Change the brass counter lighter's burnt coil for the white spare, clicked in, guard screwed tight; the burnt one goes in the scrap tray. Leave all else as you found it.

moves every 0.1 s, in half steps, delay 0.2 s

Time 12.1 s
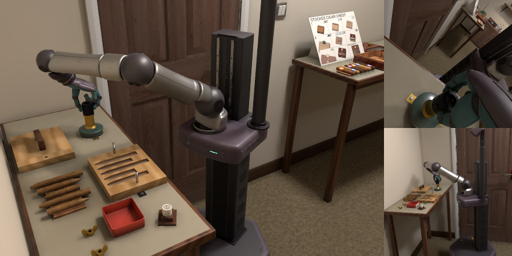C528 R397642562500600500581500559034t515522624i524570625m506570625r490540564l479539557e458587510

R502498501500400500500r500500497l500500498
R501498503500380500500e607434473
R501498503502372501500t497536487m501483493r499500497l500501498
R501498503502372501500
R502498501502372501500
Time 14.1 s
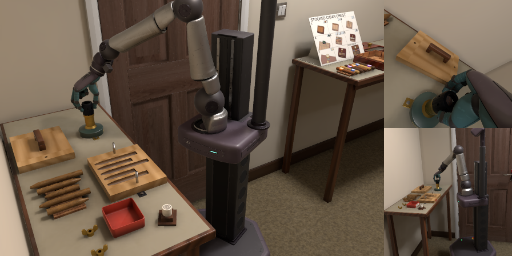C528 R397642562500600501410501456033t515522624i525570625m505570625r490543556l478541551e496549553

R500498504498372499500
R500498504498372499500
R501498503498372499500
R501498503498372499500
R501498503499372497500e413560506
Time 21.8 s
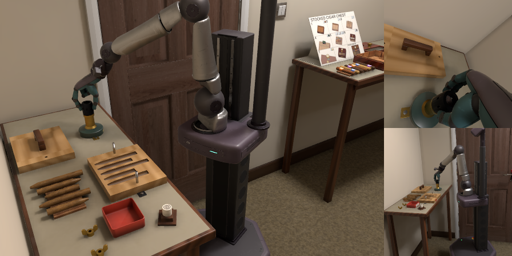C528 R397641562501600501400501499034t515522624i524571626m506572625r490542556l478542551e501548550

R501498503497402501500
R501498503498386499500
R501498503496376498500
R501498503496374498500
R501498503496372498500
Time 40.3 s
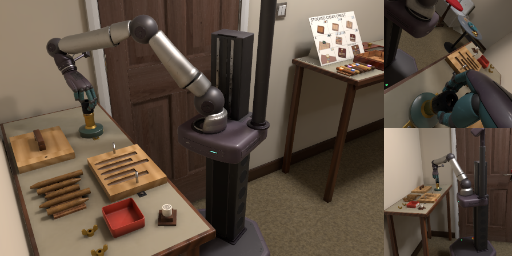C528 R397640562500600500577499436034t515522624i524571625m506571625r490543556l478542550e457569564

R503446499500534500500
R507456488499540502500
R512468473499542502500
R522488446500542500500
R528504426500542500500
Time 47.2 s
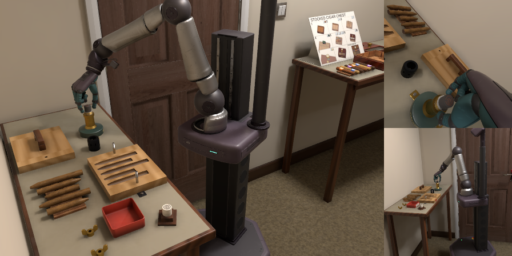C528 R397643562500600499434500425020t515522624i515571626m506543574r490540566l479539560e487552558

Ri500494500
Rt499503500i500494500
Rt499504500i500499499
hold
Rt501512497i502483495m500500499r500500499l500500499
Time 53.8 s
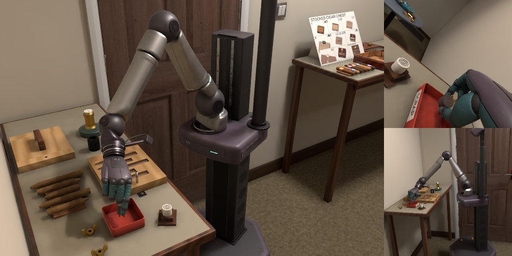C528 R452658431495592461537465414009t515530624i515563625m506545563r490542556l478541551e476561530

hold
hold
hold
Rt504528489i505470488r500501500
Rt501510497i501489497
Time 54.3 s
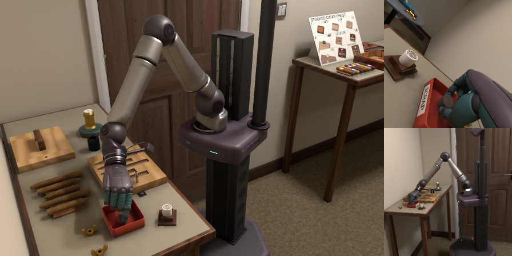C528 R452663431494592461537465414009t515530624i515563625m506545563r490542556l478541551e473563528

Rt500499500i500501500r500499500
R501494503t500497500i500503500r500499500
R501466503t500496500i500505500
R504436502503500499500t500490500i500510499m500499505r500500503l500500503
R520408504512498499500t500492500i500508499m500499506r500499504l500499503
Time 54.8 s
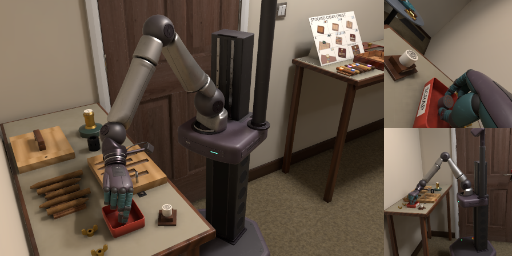C528 R453663431495592461537465414013t515527624i515566626m506545563r490542556l478541551e474563528

R542406506521496500500t500495500i500504500m500500506r500499507l501498506
R565430509530494498500t500499500m500500506
R579464512539492495500m500500505r500499504l500500503
R587494514543492496500t500501500m500500504r500500502l500500502
R589512515540492496500m500500502r500500502l500500502
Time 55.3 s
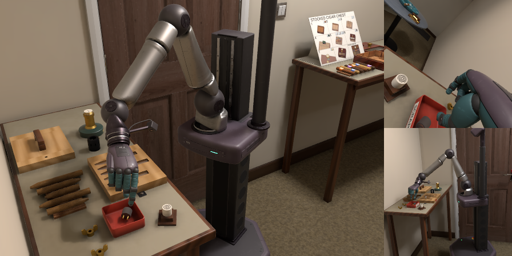C528 R459647433496596471539475411025t515519624i515575626m506544570r490541563l479539557e487555532

R580524515531492496500
R563530513522494498500
R538522509
R518510505
R504502505501500498500
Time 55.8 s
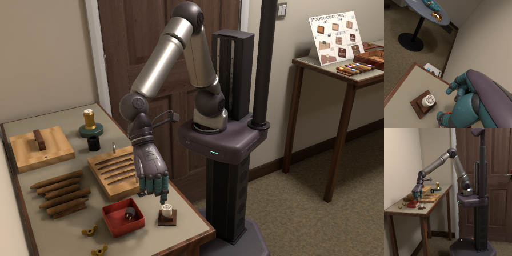C528 R478649436500600498544499410024t515519624i515574626m506544574r490540566l479539559e496554529

hold
hold
R504510502
R508524502
R510538503
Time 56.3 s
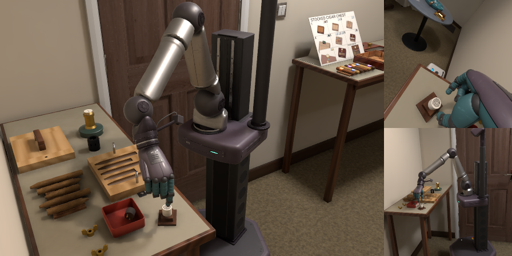C528 R480651437500600500545500411024t515520624i515574626m506544574r490540566l479539559e496554529

R508542502
R504538502
R501532503
R501522503
R501512503
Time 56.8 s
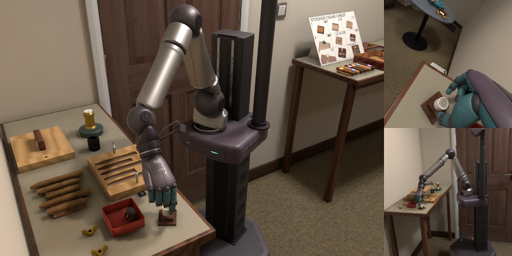C528 R482659437500600500545500411024t515520624i515574626m506544574r490540566l479539559e494555526

hold
hold
R499500502
hold
hold
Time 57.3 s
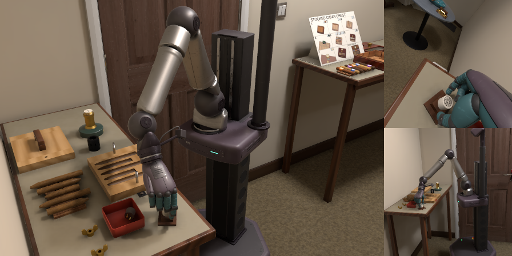C528 R482662437500600500545500411024t515520624i515574626m506544574r490540566l479539559e492556524

Rt500504500i500494499
hold
Rt500504500i500495500
Rt500504500i500497500
Ri500496500
Rt500503500i500496500
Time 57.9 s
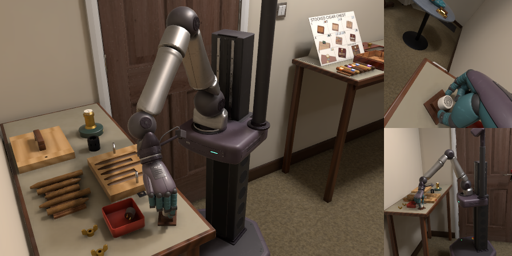C528 R482662437500600500545500411018t515523624i515569625m506544574r490540566l479539559e492556524

Rt500504500i500496500
Ri500496500
Rt500504499i500496499
R499496502t501516496i502484495m500500498r500500498l500500498
R499488502t502527490i504474489m500500497r500500497
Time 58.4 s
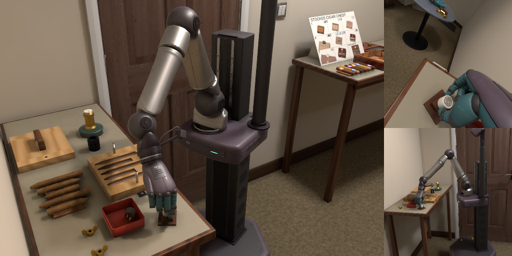C528 R482662437500600500545500411012t515527624i515565626m506544574r490540566l479539559e492556524

R501478503t503530488i505471487m500500497l501500497e515494506
R501466503t503531487i506470486m500500497r500500497
R501458503t503530488m500500497r500500497l501501498
R498448504i505469486m500500497r500500497l500500498
R500446504m500500497r500500497l500500498
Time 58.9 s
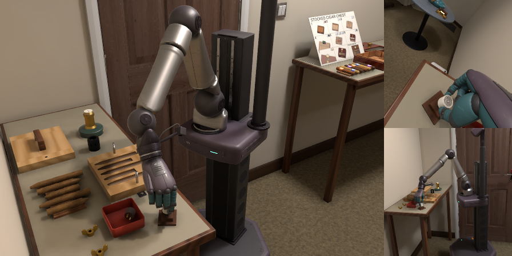C528 R482659437500600500545500411009t516530624i516563625m507544570r490540563l479539556e494555525

R501458503
Rm500500497r500501497l500501498
hold
Rm500500497l500501498
Rm500501498r499501499
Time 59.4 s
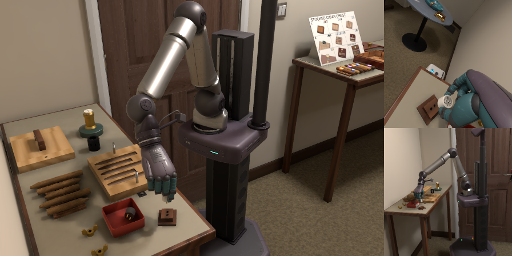C528 R482649437500600500545500411009t515529624i516563625m507544566r490540558l479540553e498553529

R497494505
R488474519500510500500
R477450535500520500500r500501499l500501499
R467432555500530500500
R457426568500538500500
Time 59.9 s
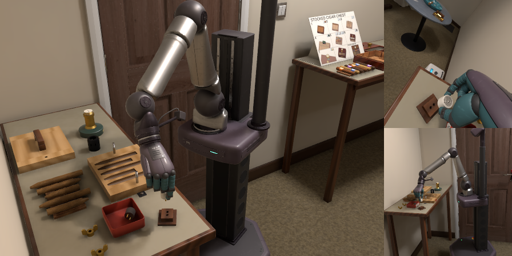C528 R480647438500600500542500409010t515529624i516563625m507545563r490542557l478541551e498553530

R452438574500542500500
R449452575500544500500
R450468573500544500500
R452476574500544500500
R452482574500544500500
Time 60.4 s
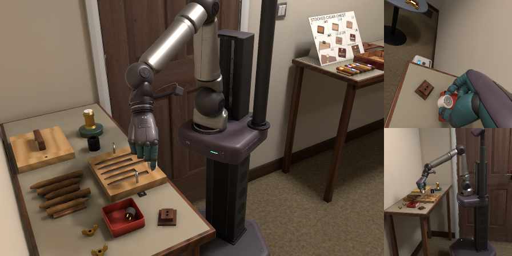C528 R470633453500600500512500401010t515529624i516563625m507545563r490542556l478542551e508548546

R452486574500544500500
R451492576502544501500
R452496574502544501500
R451498576502544501500
R452498574500542500500
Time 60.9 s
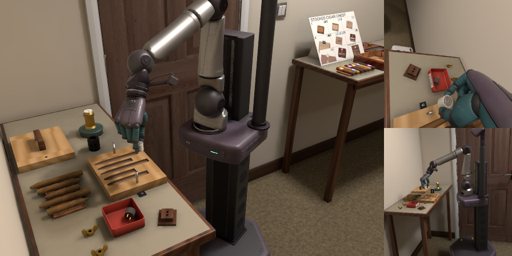C528 R459630470500600500477500403010t515529624i516563625m507545563r490542556l478542551e517547558

R452498574500542500500t504530487r500501500
R450500573500544500500
R450500573502544501500
R450500573502544501500
R452498574502544501500
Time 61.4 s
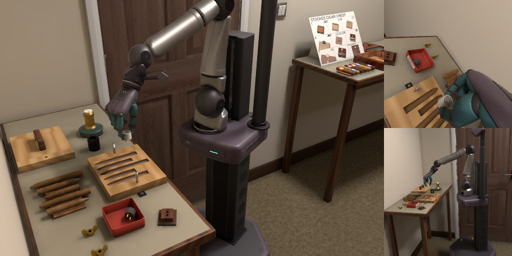C528 R448630487501600500445500417009t516530624i516563625m507545563r490543556l478542551e523548565

R452500574500544500500
R452500574500544500500
R451500571500544500500
R451498571502544501500
R450498573502542501500
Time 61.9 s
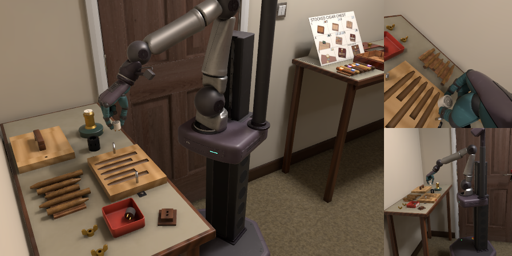C528 R437630504501600499419500441009t516530624i516563625m507545563r490543556l478542551e528549566

R452500574502544501500
R452500574500544500500
R452500574500544500500
R450500573502544501500
R450500573502544501500
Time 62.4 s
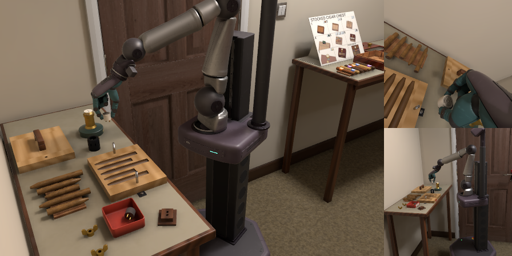C528 R426630520501600499404500472009t516530624i516563625m507545563r490543556l478542551e528548563

R452500574502544501500
R452500574500544500500
R452500574500544500500
R450500573500544500500
R452502574502544501500t505530488
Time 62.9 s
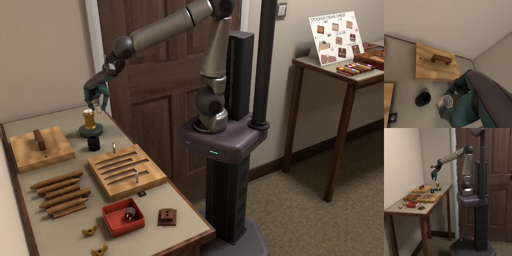C528 R414630537501600500400501507009t516530624i516563625m507545563r490543556l478542551e523548559

R453502572502542501500
R453502572502542501500
R454514571500542500500
R456526567500540500500
R467538550500530500500
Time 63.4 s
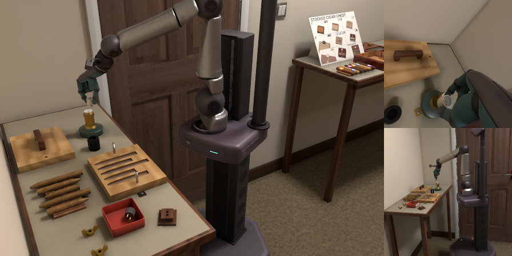C528 R403631553500600500408500540010t517529624i516563625m507545563r490543556l478542551e513547556

R480540530502518501500
R493528514502510501500
hold
hold
R502500501
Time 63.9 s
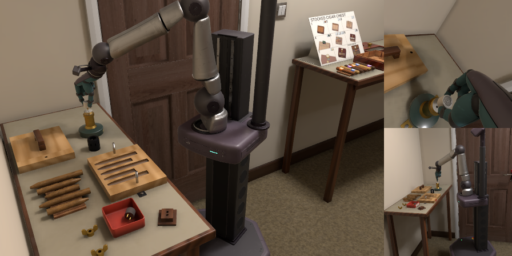C528 R397638562500600500418500557010t517529624i516563625m507545563r490543556l478542551e502548553

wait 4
R501498498
Rt502530488
hold
R502500501
hold
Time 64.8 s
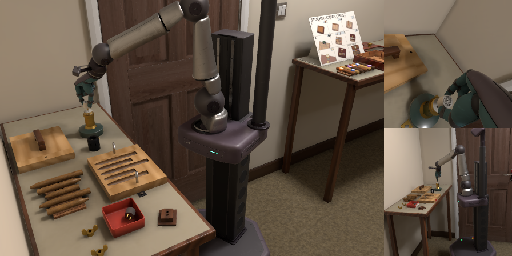C528 R397638562500600500418500557010t517529624i516563625m507545563r490543556l478542551e501548553

hold
R502500501499494502500
R501500503499490502500
R503502504500490500500
R502506501
R502508501
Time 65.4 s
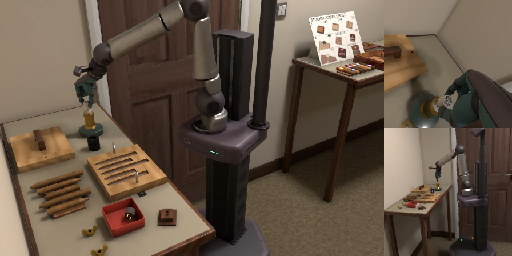C528 R397639562500600500416500554009t517529624i516563625m507545563r490543556l478542551e502548553

R502508501
R502508501
R502510501
R502510501
R502512501
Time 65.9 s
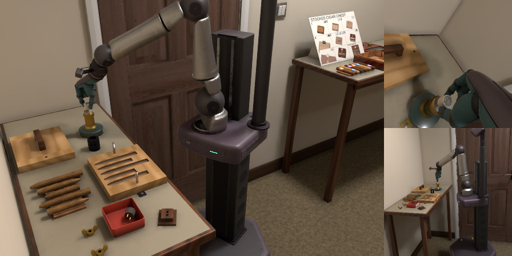C528 R397640562500600500415500552009t517529624i516563625m507545563r490543556l478542551e501548553

hold
hold
hold
R502512501
R502518501
R502522501
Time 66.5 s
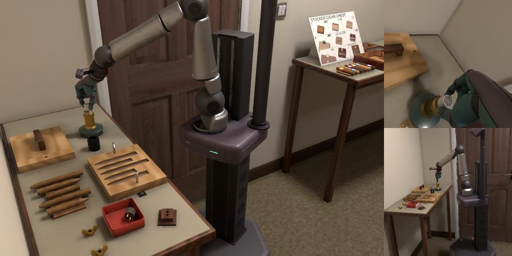C528 R397641562500600500415500552009t517530624i516563625m507545563r490543556l478542551e501548553

R502522501
R502526501
R502528501499500497500
R502530501
R502532501
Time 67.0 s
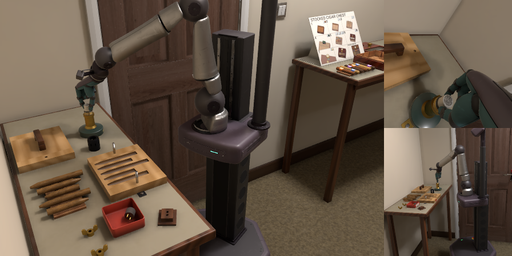C528 R397642562499600500415499552009t517530624i516563625m507545563r490543556l478542551e500548553

R502528501
hold
R502528501
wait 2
R502518501
R502508501
R502500501
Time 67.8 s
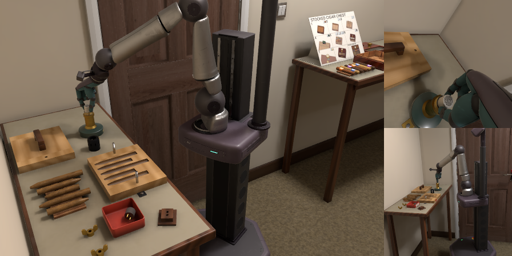C528 R397643562499600500415499552009t517530624i516563625m507545563r490543556l478542551e500548552

R502494501
hold
hold
R502496501
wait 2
Rt501516495i502484494
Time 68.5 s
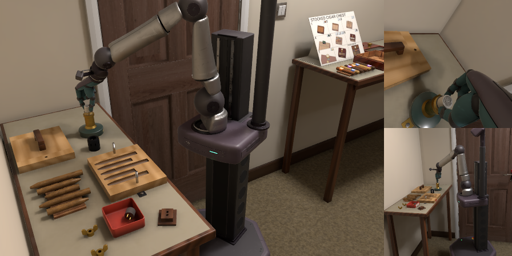C528 R397642562500600500415500552010t517529624i516564625m507545563r490543556l478542551e500548553

R502498501t500501500i500499500
Rt500498500i500502500
R502496501t500496500i500504500
R502478501t500490500i500510500m500499503r500499502l500499501
R502458501t499488500i500513500m500499506r500500504l501497503
R502442501t499492500i499509500m500500506r500499504l500499504
R502440501m500500506r500497504l500499503
R502458501i499500500m500500505r500497504l501499506
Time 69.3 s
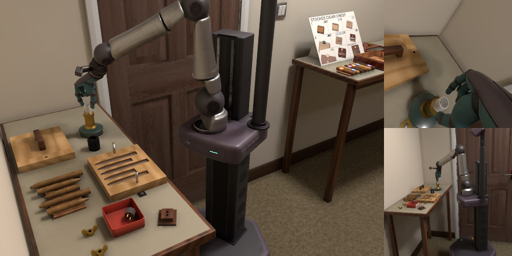C528 R397638562500600500415500552028t516517624i516576625m507544567r490543559l478540553e502548553

Rt499500500r500498504
Rm500500502r500500502
R500500500r500500502
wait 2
Rt500497501i501504501m499500505
Rt500489501i503514501m498503522
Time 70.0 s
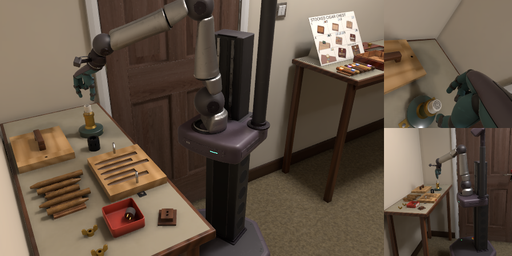C528 R397631562500600500415500552030t515516624i515578625m507544574r490540565l479539559e505548554

Rt500479500i505521500m498524542r500501501
Rt500477498i504521498m500548543
Rt500483498i505513498m501557527
Ri504507498m501536507
Rm501519500
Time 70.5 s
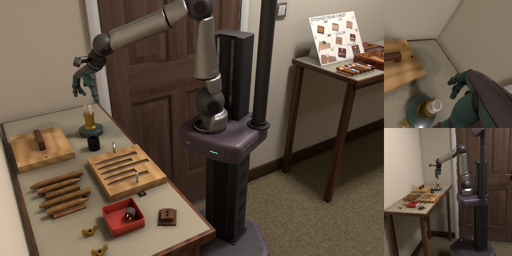C528 R397631562500600500415500552081t515493624i520602625m505578623r490540566l479539559e505548554

Ri501501500
hold
Rt500502501i500498501m500499500
R502500501500490500500t500516501i500485501m500488500
R502500501500474500500t500513501i500489501m500488500
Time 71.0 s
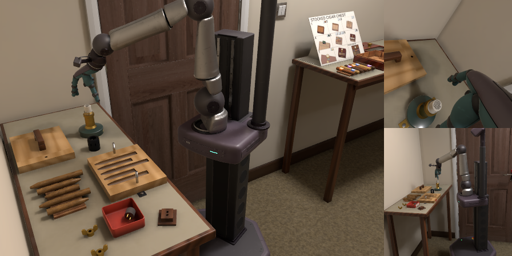C528 R397631562500600500415500552096t515488623i523606624m506606625r490540566l479539559e505548554

R502500501500454500500t500512501i500489500m500488500
R502498501500440500500i500490500m500488500
R501498503499432502500i500489500m500488500
R501498503499430502500t500501498i500497500m500495500e498500521
R499498502499428502500t500506499i500497500m500496500
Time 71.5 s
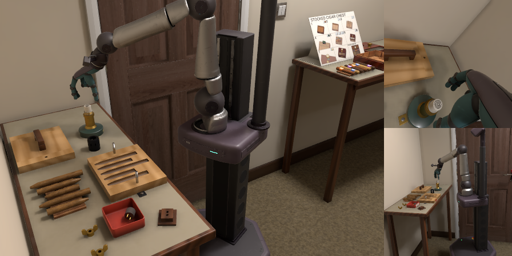C528 R398631562501600500403501525068t515504626i523587626m506588625r490540566l479539559e507547555

R499498502500424500500t500499500i500499500m500498500e481502535
R499498502499416502500t500500499
R499498502499408502500t500504500i500499500
R502498496499406502500t500504500
R507500483499424502500m500499500
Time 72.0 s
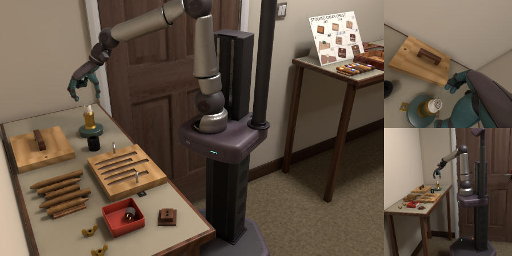C528 R398631562501600500406501467061t515506624i523583626m506582625r490540566l479539559e504548561

R512502468499446502500t501514499i500493499m500493499r500500498l500500499
R516502452500458500500t500502500i500499500m500499500r499500500l500500501
R521502443500458500500i500501500m500502500l500500501
R520502440500456500500r500500501
R521502439500456500500
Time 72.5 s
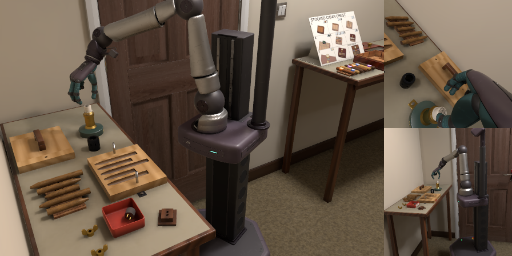C528 R399631556500600500435500424049t515515624i523579625m506579625r490540566l479539560e497550567

R521502439500456500500
R523506440500456500500e480506512
R522518441500456500500
R521536443500458500500
R519568447498462499500
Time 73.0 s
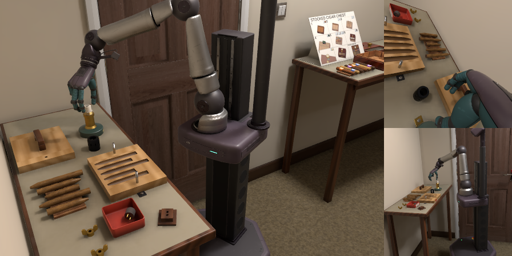C528 R404632542500600500465500406055t515512625i523581625m506582625r490540566l479539560e494550568

R514590456498468499500
R512590468500476500500
R508568480500484500500
R506538489
hold
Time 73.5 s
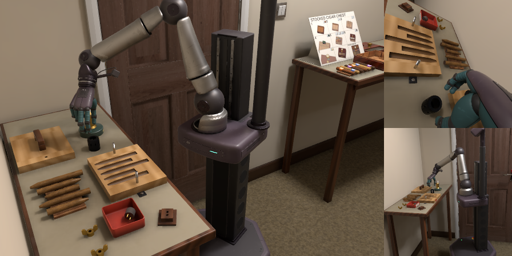C528 R407648531500600500491500400055t515512625i523581625m506582625r490540566l479539560e483554571

R502502501
hold
hold
R502512501
R503524499
